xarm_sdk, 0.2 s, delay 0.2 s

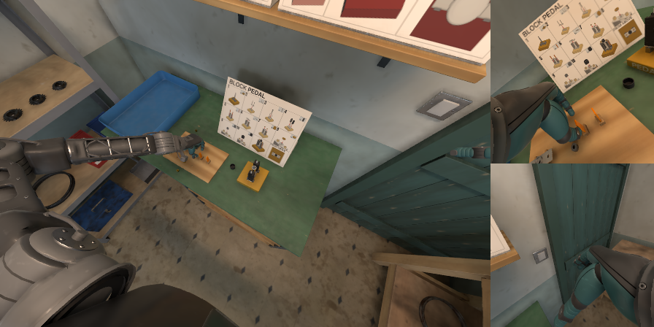R 539 -258 542, 49 29 -82, 50 -87 0, 96, tips 15 -12 123, 21 106 124, 4 106 125, -13 107 122. L 446 432 79, 0 0 -100, -100 3 0, 15, tips 15 -26 124, 15 -68 125, 6 -43 73, -10 -40 66. Base. Head 31 64. Camera 213 31 775, 38 22 -90, 51 -86 0
right.set_servo_cartesian([539.3, -258.3, 542.0, -179.8, -34.8, 29.9])
right.set_gripper_position(850)
right.move_thumb(14.9, -12.0, 123.1)
right.move_index(21.1, 105.7, 124.2)
right.move_middle(3.9, 106.3, 125.3)
right.move_ring(-12.5, 106.7, 121.6)
left.set_servo_cartesian([446.4, 431.6, 79.4, -180.0, -0.3, -91.8])
left.set_gripper_position(130)
left.move_thumb(15.2, -25.9, 124.0)
left.move_index(15.4, -68.0, 125.0)
left.move_middle(6.1, -43.2, 73.3)
left.move_ring(-9.9, -40.3, 65.5)
base.move(0.0, 0.0, 0.0)
head.move(30.5, 63.9)

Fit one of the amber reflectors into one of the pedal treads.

right.set_servo_cartesian([539.4, -258.2, 542.0, -179.8, -34.8, 29.9])
left.set_servo_cartesian([446.4, 431.6, 71.4, -180.0, -0.3, -91.9])
left.set_gripper_position(99)
left.move_thumb(15.3, -25.3, 124.8)
left.move_index(15.5, -67.6, 125.8)
left.move_middle(6.2, -43.1, 74.2)
left.move_ring(-9.9, -40.3, 66.5)
base.move(0.0, 0.1, 0.0)
